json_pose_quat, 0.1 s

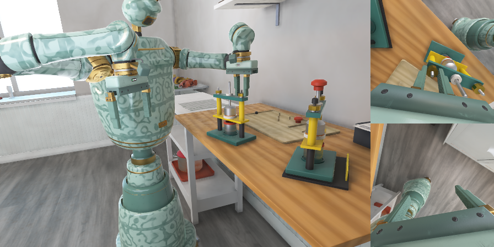R 327 -335 1080, 1 0 -100, 0 -100 0, 110. L 486 90 1083, 0 0 -100, -97 23 0, 27. Base. Camera 811 -785 1241, -54 79 -28, 83 55 -7
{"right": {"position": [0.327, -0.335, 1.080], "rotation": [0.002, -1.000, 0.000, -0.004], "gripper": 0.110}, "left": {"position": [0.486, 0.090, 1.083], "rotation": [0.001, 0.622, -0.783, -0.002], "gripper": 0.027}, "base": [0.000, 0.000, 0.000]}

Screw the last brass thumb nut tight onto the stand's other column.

{"right": {"position": [0.326, -0.335, 1.080]}, "left": {"rotation": [0.000, 0.560, -0.828, 0.000], "gripper": 0.000}}
